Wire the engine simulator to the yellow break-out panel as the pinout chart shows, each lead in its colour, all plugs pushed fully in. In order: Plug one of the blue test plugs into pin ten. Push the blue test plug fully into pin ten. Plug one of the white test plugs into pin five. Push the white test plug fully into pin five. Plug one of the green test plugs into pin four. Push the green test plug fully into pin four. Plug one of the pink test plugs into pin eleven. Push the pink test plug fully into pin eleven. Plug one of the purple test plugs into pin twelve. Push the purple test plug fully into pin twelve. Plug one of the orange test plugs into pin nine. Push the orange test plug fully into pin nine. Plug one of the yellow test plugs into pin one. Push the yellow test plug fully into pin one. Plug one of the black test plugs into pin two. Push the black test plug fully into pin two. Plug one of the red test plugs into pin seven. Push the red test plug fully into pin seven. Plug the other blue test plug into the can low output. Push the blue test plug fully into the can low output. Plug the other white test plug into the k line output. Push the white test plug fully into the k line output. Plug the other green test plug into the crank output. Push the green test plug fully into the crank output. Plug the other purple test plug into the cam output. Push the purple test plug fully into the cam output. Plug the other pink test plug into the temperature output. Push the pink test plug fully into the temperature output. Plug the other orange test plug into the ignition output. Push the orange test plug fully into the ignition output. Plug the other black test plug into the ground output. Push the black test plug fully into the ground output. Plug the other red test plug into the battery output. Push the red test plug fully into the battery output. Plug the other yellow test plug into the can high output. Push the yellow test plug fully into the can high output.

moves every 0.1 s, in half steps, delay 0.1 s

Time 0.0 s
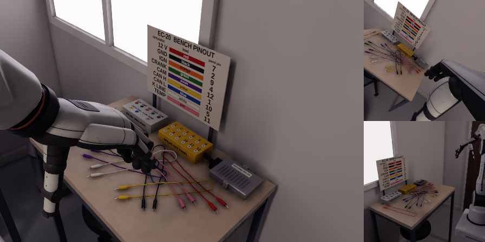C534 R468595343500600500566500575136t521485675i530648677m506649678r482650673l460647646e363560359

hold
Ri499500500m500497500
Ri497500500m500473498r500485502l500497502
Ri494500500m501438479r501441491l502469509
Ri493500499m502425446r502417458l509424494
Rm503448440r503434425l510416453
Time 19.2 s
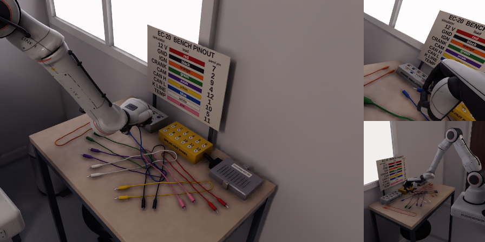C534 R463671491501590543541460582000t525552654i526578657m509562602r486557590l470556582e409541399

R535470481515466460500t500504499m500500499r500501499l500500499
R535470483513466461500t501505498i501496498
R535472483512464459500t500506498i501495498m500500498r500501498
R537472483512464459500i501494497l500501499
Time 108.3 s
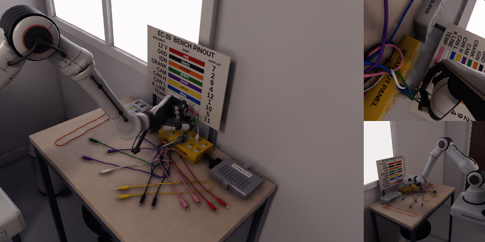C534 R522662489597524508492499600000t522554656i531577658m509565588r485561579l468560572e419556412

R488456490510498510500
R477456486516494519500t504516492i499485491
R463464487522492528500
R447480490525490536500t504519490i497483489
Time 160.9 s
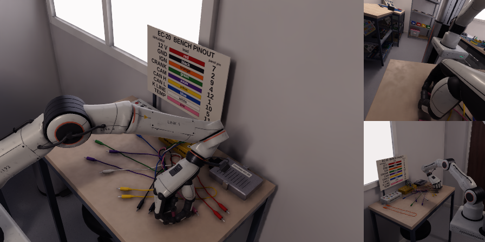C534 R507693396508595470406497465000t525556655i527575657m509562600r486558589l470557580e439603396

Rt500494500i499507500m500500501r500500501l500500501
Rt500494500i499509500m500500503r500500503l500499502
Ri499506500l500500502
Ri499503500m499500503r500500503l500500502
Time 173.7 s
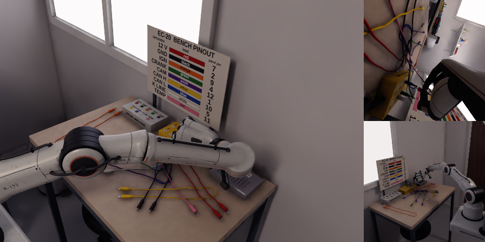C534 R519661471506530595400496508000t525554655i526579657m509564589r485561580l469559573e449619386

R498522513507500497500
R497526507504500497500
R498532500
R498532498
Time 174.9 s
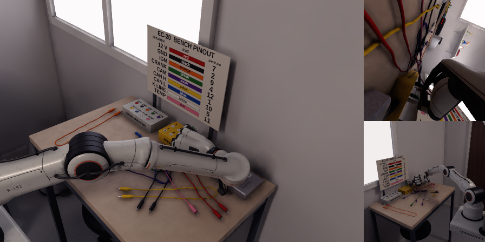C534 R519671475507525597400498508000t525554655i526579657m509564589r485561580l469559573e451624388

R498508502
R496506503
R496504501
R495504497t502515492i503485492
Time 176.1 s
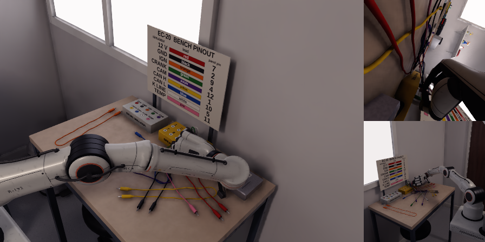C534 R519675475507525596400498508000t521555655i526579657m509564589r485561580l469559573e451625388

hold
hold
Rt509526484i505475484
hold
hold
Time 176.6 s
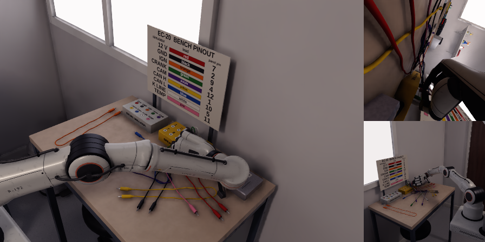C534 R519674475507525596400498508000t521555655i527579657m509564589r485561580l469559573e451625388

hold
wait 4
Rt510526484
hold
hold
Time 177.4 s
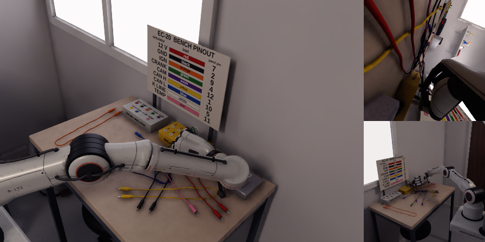C534 R519674475507525596400498508000t522555655i527579657m509564589r485561580l469559573e451625388

hold
hold
Rt507523486i504479487m500501499r500501499l500500499
Rt507519489i503483490m500501498r500502498l500501498
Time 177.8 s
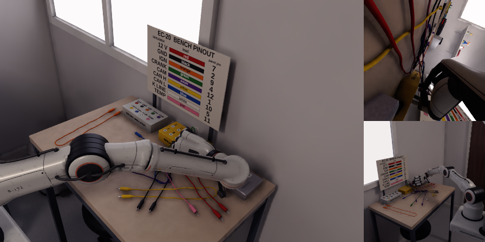C534 R519674475507525596400498508000t524555655i527579657m509564589r485561580l469559573e451625388

Rm500501499r500501498l500500499
Rt507522487i504481488l501500500
Rt505525485i505479486m500500501r500500501
Rt504527483i505477485l501500501
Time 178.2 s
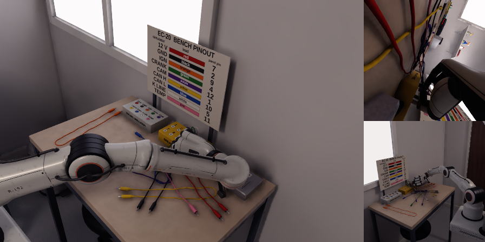C534 R519674475507525596400499508000t527554655i526578657m509565588r485562578l468560571e451625388

hold
hold
R498498498t504522487i504481488
Rt501509496i501492496
R498500498t500499500i500501500
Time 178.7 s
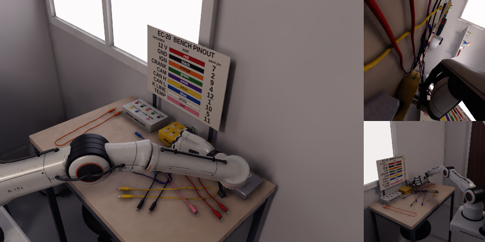C534 R519674475507525596400499508000t527554655i526578657m509565588r486562579l468560572e451626388

R498496498498500500500
R496486503486500501500t501498500i500502500
R497472507474500501500t501497500i500502500
R498466509465500501500t500496500i499504500
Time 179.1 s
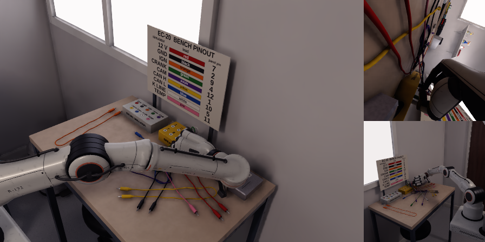C534 R519673475507532595400499508000t527552656i526580657m509565588r486562579l468560572e450623389

R497476507465498501500
R499486504480500500500t499499500m500498507r500497504l501497504
Rt498500499m500499508r500498504l500498504
R498498498500500500500m500499508r500499507l501498507
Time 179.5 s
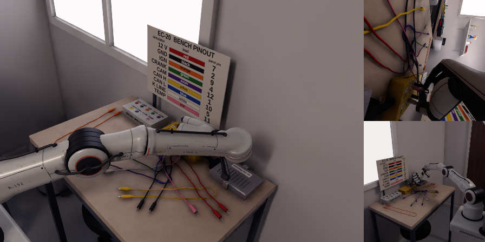C534 R519670476506550587400500507003t527549656i525584657m509563593r486560582l469558574e449623392

Rt498505499i500497500m499499511r500498511l501498510
Rt499505500i501495500
Ri501494500m500500506
Rt500503500i501494500
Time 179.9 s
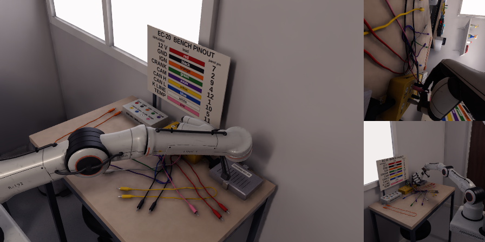C534 R519670476506550587400500507000t524553655i526581657m509561604r486558593l469555585e449623392

Rt500503500i500494500l501500500
Rt500504500i500499500
Rt501509495i502490494m500500498r500500498l501500498
Rt502511494i503487493m500500496r500500496l501500496
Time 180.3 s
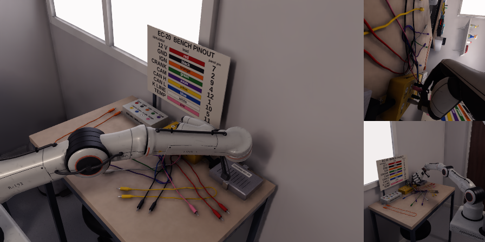C534 R519670476506549587400500507000t524556656i526578658m509562605r486558594l470555585e449623392

Rt501508495i502489494m500500495r500500496
Rt501509495m500500496r500500496l500501497
Ri501488493m500500497r500501497l500501497
Rt501510495m500500497r500501497
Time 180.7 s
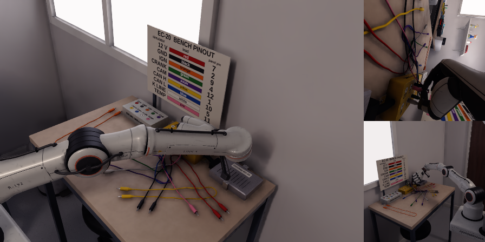C534 R519670476506549587400500507000t524556655i526577658m509562600r486558588l470556580e450623392

Rt502511494m500500497l500501498
Ri503487493r500501498
R496504501t502512493i503487492m500500498l501501499
R494512501498500498500
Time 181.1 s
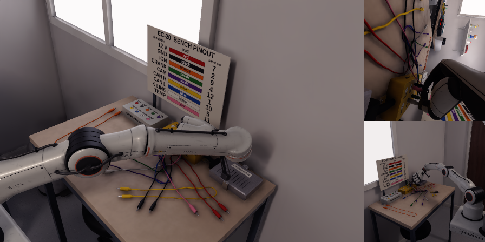C534 R519670476506549587400500507000t525556655i527577658m509562596r486559586l469557578e449623392

R496524499t502513493i502485491r500500499l501500499
R495536497t502514493
R497548494i500484491
R498556492t502514494
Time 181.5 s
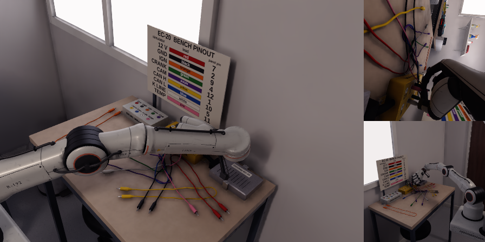C534 R518670477507549587400501508000t524557653i534575657m509562595r486559585l470557577e449622392

R500562492496498503500
R500566492t505514494i497486492m500501499r499501499l500500499
R502566491
Rt507515494i500485491m500500499
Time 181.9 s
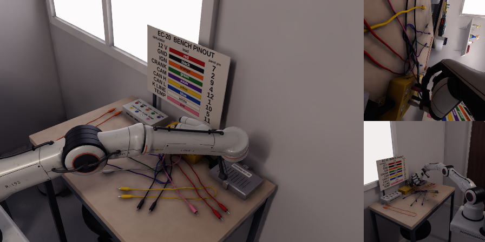C534 R517671477507549587400502508000t520558652i530574655m509562595r486559585l470557577e449622392

hold
R499556496
R499540496t509515494i504482491m500500499r500501498l501501499
R501524496
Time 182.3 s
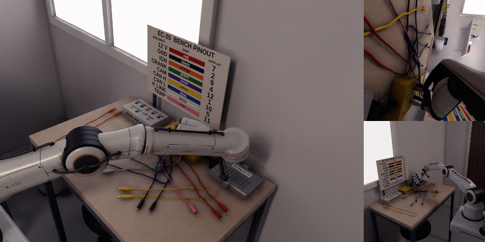C534 R518672477507550586400502508000t518559652i527575655m509563594r486560583l469558576e449623392

R502510498t509516493i504482490m500501498
R502498500i504482489
R502496500t508510495i503488492m500499502r500499502l501499502
R500496500t506499500i500501498m500498506r500501505l501498505
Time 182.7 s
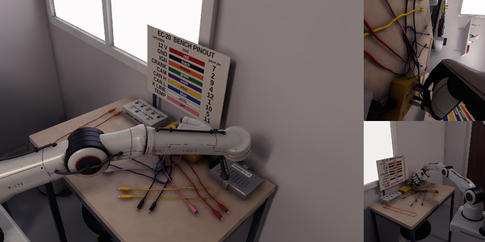C534 R518672477506551586400500507000t518559652i527574656m510563592r486560583l470558575e449624392

R500498498t505490502i498509500m499500509r500498508l500499505
Rt504489502i496510500m499500509r500499505l500499505
Rt503490502i498509501m500500507r500500503
R498498498t501497501i499503501m500500503r500500503l500500502
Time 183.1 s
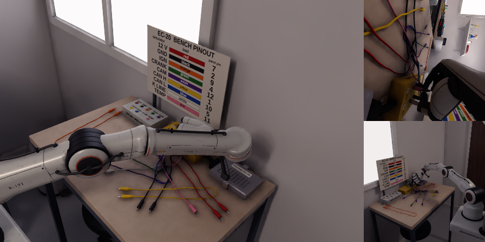C534 R519671477506550586400500507004t525548654i526585656m509562604r486559591l469556582e450624392

Rm500500501l500500502
R497494493i500499500r500499502
R495488485t499501500r500499501l501499501
R495480474498502500500l501499501
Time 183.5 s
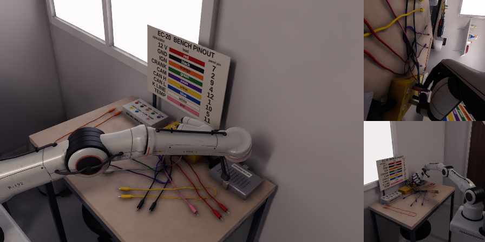C534 R518670475506550586400500507005t525548655i525586657m509562605r486558593l469556584e449622391

R493474465495506505500
R488472460490512512500
R480470461485518517500
R466476472480526522500
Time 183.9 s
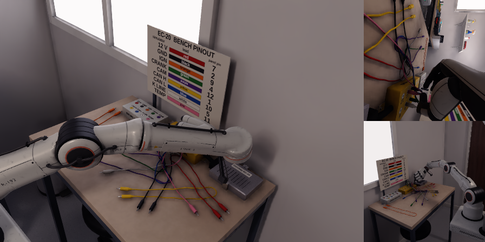C534 R517665467509557582402493516004t524548655i525586657m509562605r486557594l470555584e445610387

R454484484475532527500
R442496497473532530500
R432502509472534532500
R429506514472536532500
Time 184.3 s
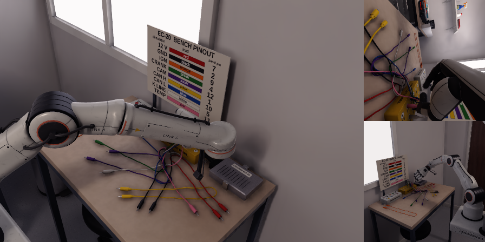C534 R507665464514572568410480539004t524548655i525586657m509562605r486557594l470555584e437595385

R429508514471534530500
R429508514471534530500
R430508516472534532500
R430508518474536532500
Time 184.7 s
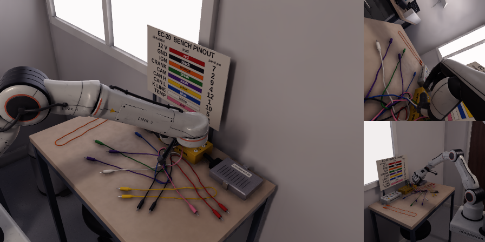C534 R490668467509589544434473570004t524548655i525586657m509562605r486557594l470555584e420579386

R432510517473536530500
R432510515473534530500
R432510515474534532500
R432512515474536532500
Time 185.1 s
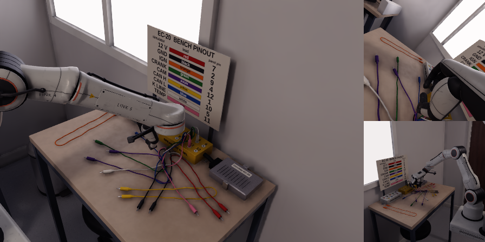C534 R475672469496597523462477590004t524548655i525586657m509562605r486557594l470555584e410573387

R434514515473534530500
R433516513475532527500
R437518512478530525500
R443522511482526522500
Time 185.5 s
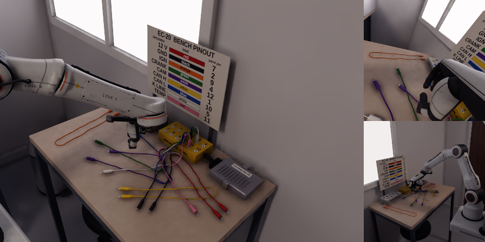C534 R460676471479597507490491599004t524548655i525586657m509562605r486557594l470555584e403570388

R455520509485520517500
R468516504490512512500
R478510502493508507500
R488506500
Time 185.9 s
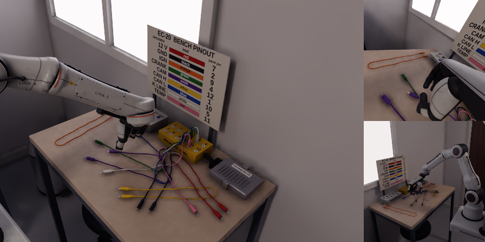C534 R452680473469595501502500600004t524548655i525586657m509562605r486557594l470555584e401569390

hold
hold
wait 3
R502496498
hold
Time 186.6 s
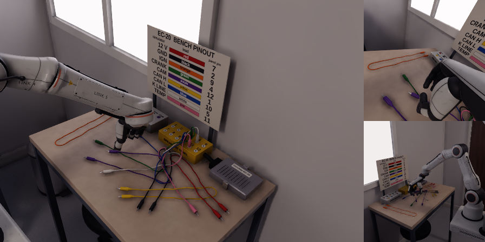C534 R451680473469595501502500600004t524548655i525586657m509562605r486557594l470555584e401569390

hold
hold
R492506500t500501499i500498499
R482514499t501505497i501494497m500500498r500500498l500501498
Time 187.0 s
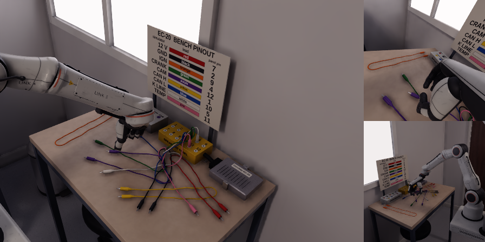C534 R451680473469595501502500600004t524548655i525586657m509562605r486557594l470555584e401569390

R467522498500502500500t500502499i500498499m500500501r500499500l501500500
R459530500t501505498i501495498m500500498r500500498l500500498
R459532500500502500500t500499502i500502502m500500501r500500501l500500501
R464530501500502500500t500501500i500498500m500500499r500500499l500501500
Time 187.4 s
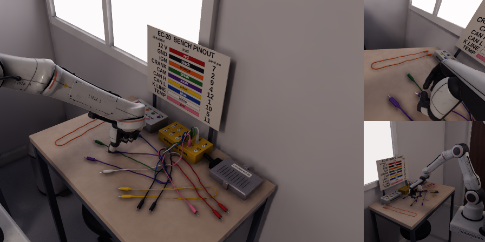C534 R443687473469595501503500600000t525553653i526581655m509562604r486557592l470556583e399568390

R477526498t499497502i499502502m500500502r500500502l501500502
R489522498
R496516499
R498508500i500501500
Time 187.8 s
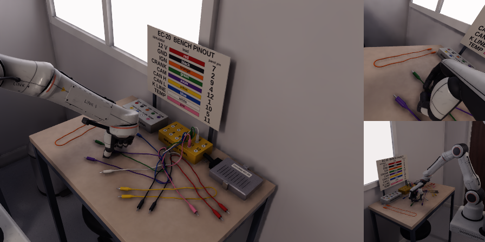C534 R440692473469595501504500600001t524550655i526583657m509561605r486557594l470556585e399568390

R500502498
hold
hold
Rt500504500i500497500
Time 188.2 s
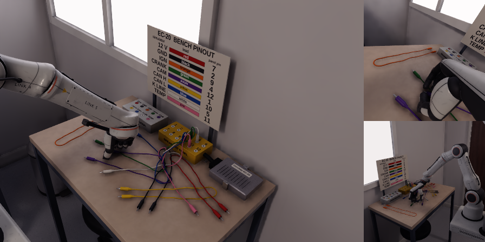C534 R440693473469595501504500600002t524550655i526584657m509562605r486557594l470556585e399569391

Rt500506500i500495500
Ri500495500
Rt500504500i500495500
Rt500503500i501494500
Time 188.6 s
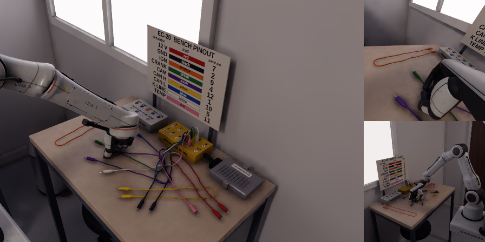C534 R440693473469595501504500600000t524555655i526579657m509561605r486557594l470556585e399569391

Rt500504499i501494499
Rt500505500i501494499
Rt501504498i501496498m500500499r500500498l500500498
R497498496t501504497i501496497m500500496r500500496l500500497
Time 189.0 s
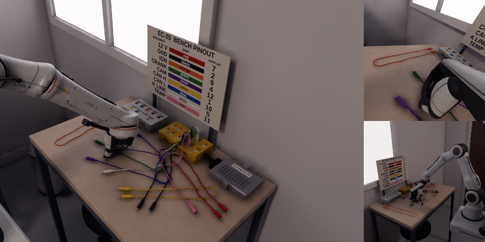C534 R440692473469595501504500600000t524558656i527575658m509561605r486557594l470556585e399569391

R492498489t501506496i501494496m500500495r500500496l500500496
R488496478i501494497m500500495r500500496l501500496
R484498472t501507497i501493497m500500496r500501496l501501497
R485502474t501506497i501495497r500500498l500501498
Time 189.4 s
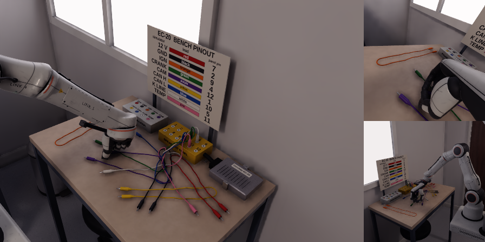C534 R439692470469595501504500600000t524558655i527574657m509562599r486557589l470556580e398568389

R491502483t500502499i500498499m500500501r500500501l500500501
Rt500499500i500501500m500500503r500500503l500499502
R498500498t500498500i500502500r500500502
Rt500498500i500502500
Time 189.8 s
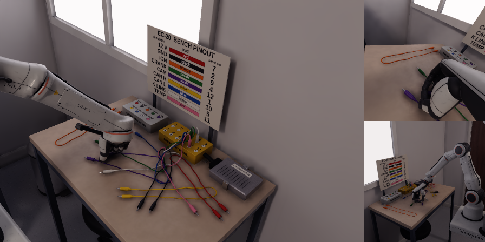C534 R437693467469595501504500600000t524557655i527575657m509561600r487557590l470556581e396567388

Rt500497500i499503500
Rt500494500i499506500m500500501r500500501l500500501
Rt501493500i499508500m500500502r499500502l500500502
Rm500500503r499500503l500500503
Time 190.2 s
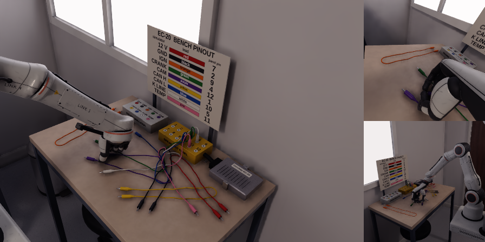C534 R437693467469595501504500600000t524551655i526581657m509562602r486557591l469556582e396567388

Rt500498500m499500503
hold
Rr500500501l501500501
R500496498m500500501
R500488498
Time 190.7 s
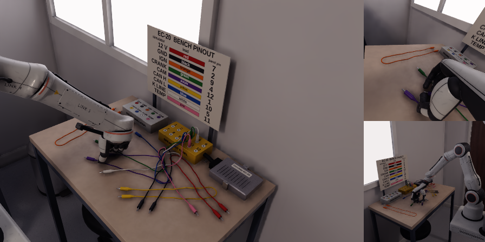C534 R437693467469595501504500600003t524548655i526584657m509562605r486557593l470555584e396567388

R504478497
R516466497
R528460497
R538460497
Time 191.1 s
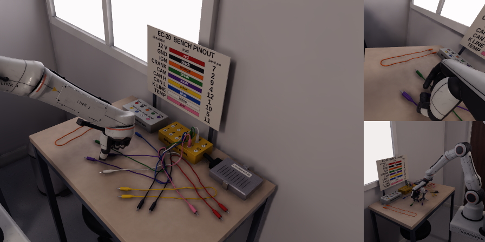C534 R440686467469595501504500600003t524548655i526585657m509561605r486557594l470555585e395566386

R542466498
R538474497
R524482497
R510490498
